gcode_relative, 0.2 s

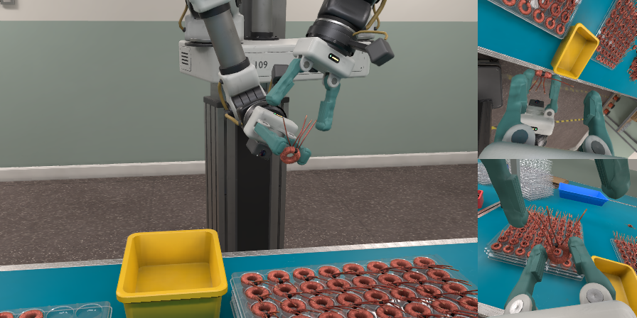R 499 -239 181, 98 -13 -16, -5 -90 43, 28. L 514 -233 239, 5 -47 -88, -5 -88 47, 72. Camera 1057 -572 358, -87 40 -29, 41 91 0

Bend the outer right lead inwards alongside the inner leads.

T1 G91 G1 X0.0 Y0.0 Z0.0 A0.0 B0.0 C0.0 S18.0
T2 G91 G1 X3.2 Y1.2 Z-10.0 A0.7 B0.4 C0.0 S72.0
